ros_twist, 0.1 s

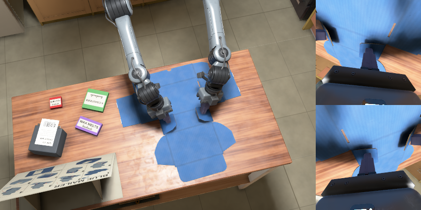R 569 -91 40, 27 30 -91, -1 95 31, 0. L 568 71 40, 28 -29 -91, -1 95 -31, 0. Base. Camera 1029 -225 1343, -38 8 -92, 25 97 -2

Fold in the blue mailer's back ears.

right_twist: {linear: {x: 0.005, y: -0.139, z: 0.111}, angular: {x: -0.37, y: 0.01, z: 0.01}}
right_gripper: {position: 0.000}
left_twist: {linear: {x: -0.005, y: 0.133, z: 0.111}, angular: {x: 0.50, y: -0.01, z: 0.00}}
left_gripper: {position: 0.000}
cmd_vel: {linear: {x: 0.000, y: 0.000}, angular: {z: 0.00}}
